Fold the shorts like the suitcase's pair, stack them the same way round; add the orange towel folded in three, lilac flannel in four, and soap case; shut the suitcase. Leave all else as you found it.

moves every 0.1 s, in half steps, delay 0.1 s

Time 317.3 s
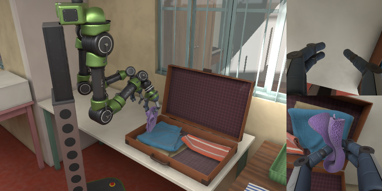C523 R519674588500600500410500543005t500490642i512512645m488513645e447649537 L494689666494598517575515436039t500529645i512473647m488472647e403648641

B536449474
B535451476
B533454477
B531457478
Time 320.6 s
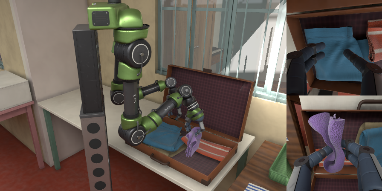C523 R569675528503600498419504559005t500490642i512512645m488513645e487649493 L545694615486598513564519425039t500529645i512473647m488472647e459647601

R521506491495504492500 L430526527488490521500
R521506491495502492500 L430524527489488519500
R521508491495502492500 L428520531491486519500
R521508489495504492500 L427516535491484517500
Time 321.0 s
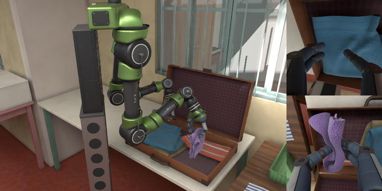C523 R573676527507600494420509560005t500490642i512512644m488513645e488649493 L534698619475597505566521428039t500529645i512473647m488472647e456647597

R521510489495504492500 L429512539489480515500
R519510491495504492500 L431510541489478513500t500501500i500499500
R519512491493504491500 L435506548491474511500
R519514491493504491500 L438504552493474510500t500503500i500497500m500497500
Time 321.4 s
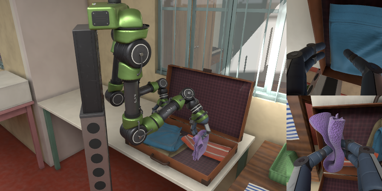C523 R577678525511599491422514561005t500490642i512511644m488513645e489649494 L522701626466594495573522435040t500529645i512472647m488472647e456646592

R519514491493504489500 L440502554494472506500
R517514491493504489500 L442502558496470504500t500503500i500496500m500496500
R517516491493502489500t500524486 L446500560496470502500t500503500i500496500m500496500
R517518491493502489500 L449500565498470500500t500504500i500496500m500496500
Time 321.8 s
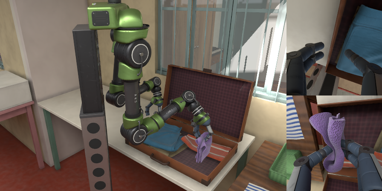C523 R581681523517598486425522562005t500490642i512511644m488513645e489649494 L511701636465592484583522448046t500532645i512469647m488469647e461646588

R517522491493502489500 L455500569500472496500t500504500i500496500m500496500
R517526491491502489500 L459502571500474494500t500504500i500496500
R515530493491502487500i500480491 L467504574503478492500t500505500i500495500m500495500
R512530495491502487500 L477506577503482490500
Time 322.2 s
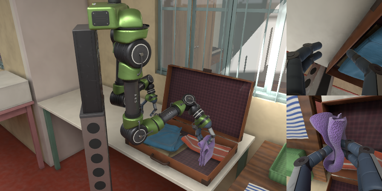C523 R585685522522596481427529561005t500490642i512511644m488512645e489649494 L503702648471593477591519464055t500537645i512464647m488465647e467647590

R506532494491502487500 L489508577505486486500t500505500i500495500m500495500
R504530496493500489500 L501508576505492484500m500496500
R502530498493500491500 L515508575505496480500t500505500i500495500m500495500
R500530500495500492500 L525508572505500480500
